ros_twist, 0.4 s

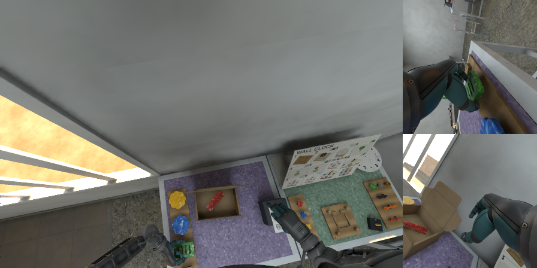R 122 -281 230, 51 23 -83, 76 33 56, 28, tips 15 17 124, 15 77 125, 6 43 75, -10 40 66. L 12 115 33, -6 -72 -70, 100 -8 -1, 37, tips 15 -10 124, 15 -79 125, 6 -44 70, -10 -40 62. Base. Head -11 69. Camera 215 -11 989, 36 -7 -93, -20 -98 0

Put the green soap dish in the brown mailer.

right_twist: {linear: {x: 0.000, y: 0.000, z: 0.000}, angular: {x: 0.00, y: 0.00, z: 0.00}}
right_gripper: {position: 0.027}
right_thumb: {thumb_x: 0.000, thumb_y: 0.000, thumb_z: 0.000}
right_index: {index_x: 0.000, index_y: 0.000, index_z: 0.000}
right_middle: {middle_x: 0.000, middle_y: 0.000, middle_z: 0.000}
right_ring: {ring_x: 0.000, ring_y: 0.000, ring_z: 0.000}
left_twist: {linear: {x: 0.000, y: 0.000, z: 0.010}, angular: {x: 0.00, y: 0.00, z: 0.00}}
left_gripper: {position: 0.022}
left_thumb: {thumb_x: 0.000, thumb_y: 0.000, thumb_z: 0.000}
left_index: {index_x: 0.000, index_y: 0.000, index_z: 0.000}
left_middle: {middle_x: 0.000, middle_y: 0.000, middle_z: -0.011}
left_ring: {ring_x: 0.000, ring_y: -0.003, ring_z: -0.011}
cmd_vel: {linear: {x: 0.000, y: 0.000}, angular: {z: 0.000}}
head: {pan: 0.00, tilt: 0.00}
